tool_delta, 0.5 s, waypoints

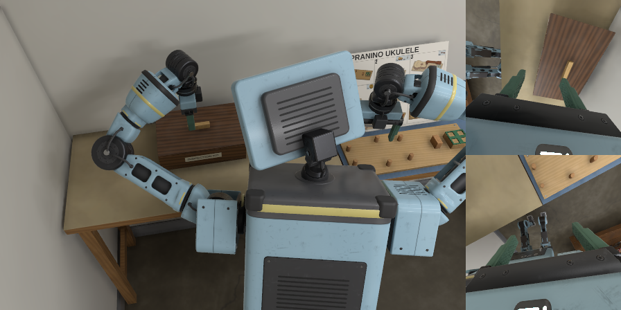R 373 911 781, 0 100 0, 100 0 -8, 110. L -163 941 896, 0 100 0, -17 0 99, 70. Base. Camera 1183, -2 79 62, 100 3 0

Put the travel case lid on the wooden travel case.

done
